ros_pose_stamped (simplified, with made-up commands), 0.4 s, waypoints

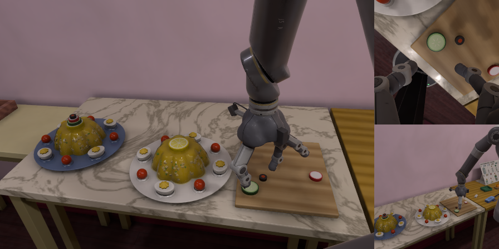R 459 -11 99, 0 -3 -100, 30 -95 3, 68, tips 0 -47 176, 30 124 157, 0 44 178, -30 124 157. Base. Camera -33 277 592, 82 -19 -53, -27 -96 -7
pose: {position: {x: 0.4591, y: -0.0107, z: 0.0993}, orientation: {x: 0.988, y: 0.152, z: 0.000, w: 0.015}}
gripper: {position: 0.0677}
thumb: {thumb_x: 0.0000, thumb_y: -0.0470, thumb_z: 0.1759}
index: {index_x: 0.0303, index_y: 0.1244, index_z: 0.1567}
middle: {middle_x: 0.0000, middle_y: 0.0440, middle_z: 0.1782}
ring: {ring_x: -0.0303, ring_y: 0.1241, ring_z: 0.1572}
base: {forward: 0.0000, left: 0.0000, turn_left: 0.000}

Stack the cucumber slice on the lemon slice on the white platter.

pose: {position: {x: 0.4594, y: -0.0107, z: 0.0939}, orientation: {x: 0.988, y: 0.154, z: 0.000, w: 0.016}}
gripper: {position: 0.0579}
thumb: {thumb_x: 0.0000, thumb_y: -0.0390, thumb_z: 0.1759}
index: {index_x: 0.0303, index_y: 0.1238, index_z: 0.1573}
middle: {middle_x: 0.0000, middle_y: 0.0360, middle_z: 0.1782}
ring: {ring_x: -0.0303, ring_y: 0.1239, ring_z: 0.1577}
